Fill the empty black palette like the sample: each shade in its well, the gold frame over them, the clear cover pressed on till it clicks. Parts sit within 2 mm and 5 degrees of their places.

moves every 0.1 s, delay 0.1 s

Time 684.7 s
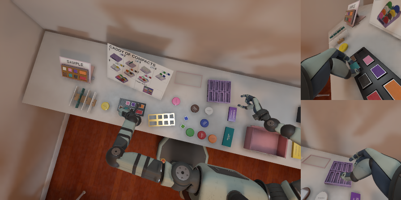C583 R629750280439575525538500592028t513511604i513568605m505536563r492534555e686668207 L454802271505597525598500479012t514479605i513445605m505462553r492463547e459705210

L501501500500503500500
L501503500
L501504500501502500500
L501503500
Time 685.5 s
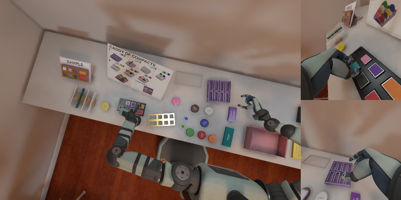C583 R629750280439575525538500592028t513511604i513568605m505536563r492534555e686668207 L455804272506597525597500475013t514479605i512444605m505462553r492463547e459705211

Lt500501500
Lt500501500i500499500
Lt500503500i500497500
Lt500504500i500496500
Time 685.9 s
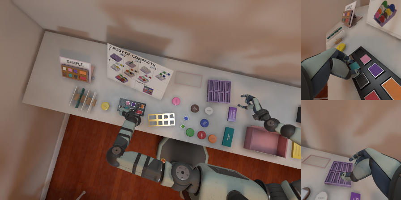C583 R629750280439575525538500592028t513511604i513568605m505536563r492534555e686668207 L455804272506597525597500475016t514481605i512443605m505462553r492463547e459705211

Lt500503500m500500501r500501501
Lt499500500m500501505r500501504
Lm500502506r500501504
Lm500501506r500501504
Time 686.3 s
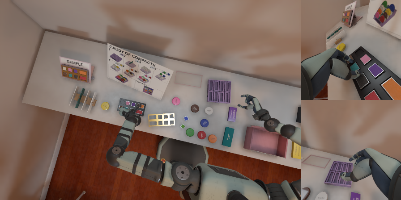C583 R629750280439575525538500592028t513511604i513568605m505536563r492534555e686668207 L455804272506597525597500475020t514483605i512439605m505463555r492464549e459705211

Lm500500504r500501504
Lm500500502r500501504
Lm500500502r500501503
L500498499m500500502
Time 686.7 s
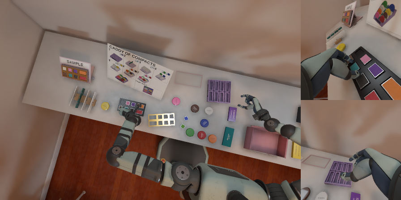C583 R629750280439575525538500592028t513511604i513568605m505536563r492534555e686668207 L455804272506597525597500475019t513483605i512439605m505464560r492466554e459705211

L500492498
L501485496501499500500t499501500i500499500
L502478486504496499500
L504476474508494499500
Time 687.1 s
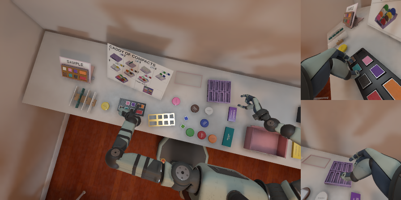C583 R629750280439575525538500592028t513511604i513568605m505536563r492534555e686668207 L455800271506596527597500476019t513483605i512438605m505464562r492466555e458704209

L504482464512492498500t500502500i500499500
L505490461513491498500i500499500
L504495474509493499500
L502498490e499500492
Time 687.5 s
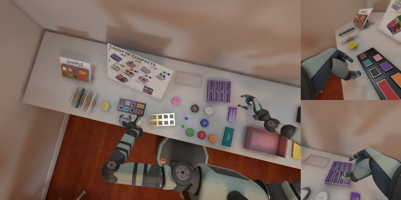C583 R629750280439575525538500592028t513511604i513568605m505536563r492534555e686668207 L456793257504591542599501488021t512484605i512437605m505464562r492466555e456696197

Le499507490
Le499508490
Le499509489
L500499498e500509489
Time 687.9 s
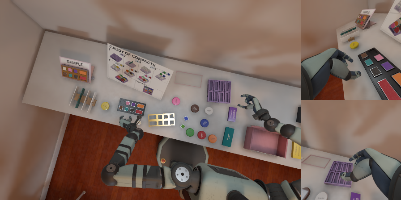C583 R629751280439575525538500592028t513511604i513568605m505536563r492534555e686668208 L456793257504590544599501489022t512485605i512437605m505464562r492466555e456699191

Le500510489
Le500512487
Le502513487
Le501514485
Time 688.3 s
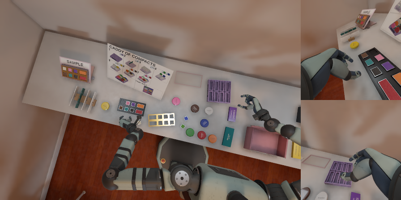C583 R629750280439575525538500592028t513511604i513568605m505536563r492534555e686668208 L457793257504590544599501489022t512485605i512437605m505464562r492466555e456702187

Le502516483
Le503517483
L500498499e504519482
L503498496501499500500t500501500i500499500e505517483
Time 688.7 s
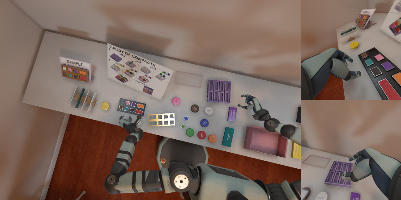C583 R629750280439575525538500592028t513511604i513568605m505536563r492534555e686668208 L457793257504590544599501489022t512485605i512437605m505464562r492466555e457709180

L513498485505494499500e502503487
L523498475508490499500i500499500e498486502
L532499477506488499500
L539501486502487499500
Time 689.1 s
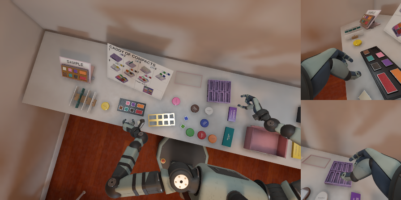C583 R629750280439575525538500592028t513511604i513568605m505536563r492534555e686668208 L463793250500587550600501499023t512485605i512436605m505464562r492466555e458710176

L540506494500488500500
L536513497499491500500
L525516498499494500500
L512514499
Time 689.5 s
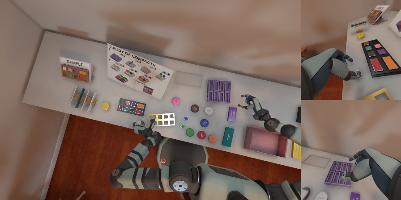C583 R630750280439575525538500592028t513511604i513568605m505536563r492534555e686668208 L478797248492587550599501515023t512485605i512436605m505464562r492466555e459722182

L503510498
L500506497
L500503498
hold
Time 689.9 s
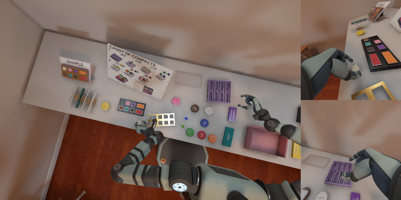C583 R629750280439575525538500592028t513511604i513568605m505536563r492534555e686668208 L480801248491587549599500516023t512485605i512436605m505464562r492466555e460725187

hold
hold
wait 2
L498504498500498500500t500499500i500501500
L495509498500496500500
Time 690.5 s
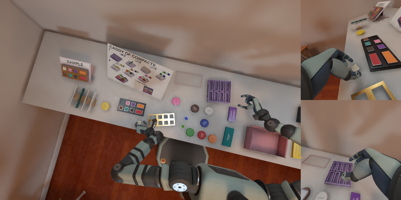C583 R630750280439575525538500592028t513511604i513568605m505536563r492534555e686668208 L480801248491587549599500517023t512485605i512436605m505464562r492466555e460726187

L495511498500496500500
L496511498500497500500i500501500
L498509499
L499507499t500497500i500502500
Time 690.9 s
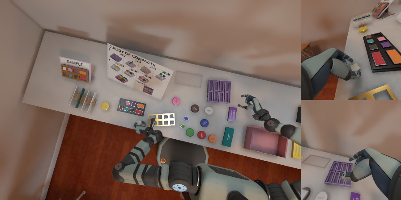C583 R630750280439575525538500592028t513511604i513568605m505536563r492534555e686668208 L478806247489587548598500522022t512485605i513437606m505464562r492466555e461728187

L500505499t500494500i500506500
hold
L500501498t500494500i500506500
Lt499494500i500506500
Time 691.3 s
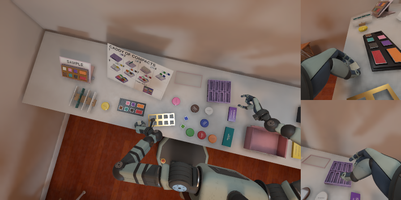C583 R630750280439575525538500592028t513511604i513568605m505536563r492534555e686668208 L478807247489587549598500522015t513481605i513442606m505464562r492466555e461729189

Lt499494500i500506500
L500501499t499494498i500506498
Lt500483495i502516495m500500498r500500499
L500500499t502473489i505525489m500500497r500500497
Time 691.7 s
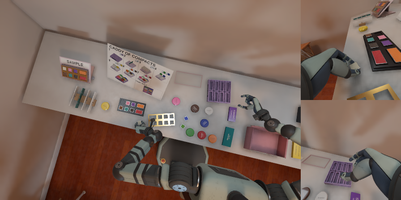C583 R630750280439575525538500592028t513511604i513568605m505536563r492534555e686668208 L478807247489587549598500522013t514479605i512445606m505464562r492466555e461729189

L499493499t502470488i505526488
L498485501t502474490i505524490m500500497
L491476510501504500500t500483495i503517494m500500497r500500498
L482471521502508500500t500487497i502514496r500500498
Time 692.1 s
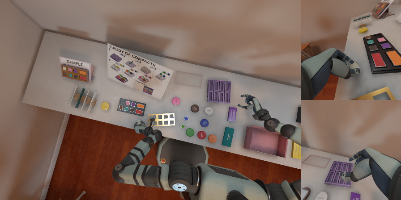C583 R629750280439575525538500592028t513511604i513568605m505536563r492534555e686668208 L477804248489587548598500521010t514477604i512445605m506464559r492466552e461728186

L473474532502511500500m500500497r500500498
L466479539501513501500t501484495i503515495r500500498
L462485542497515502500t501481494i503518494m500500497r500500498
L463492542492515502500t502478493i504520493e521541515
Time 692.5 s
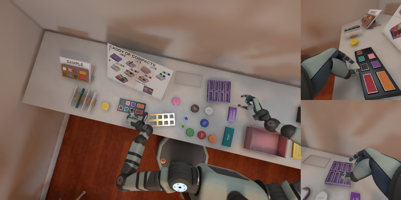C583 R630750280439575525538500592028t513511604i513568605m505536563r492534555e686668208 L462793265499587549600501501011t513478605i513445605m506464555r492466549e468738173

L468498539488513501500t502476492i504523491m500499498r500499498e506521540
L471502536486512501500t502474490i504525489
L476508530487510502500t503472489i501528487
L481514523489508502500t507472489r500499499
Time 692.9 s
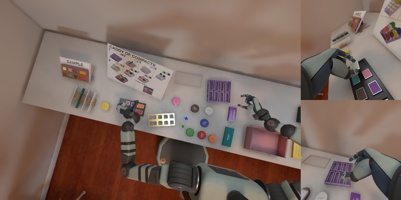C583 R629751281439575525538500592028t513511604i513568605m505536563r492534555e686668208 L450796280505595531598501483010t510477604i515445606m506463553r492465547e468742191

L488514513493504501500
L496511504r499499500
L501507499t504474490i504524490
L501503498t502482494i503517494m500499499r500499500
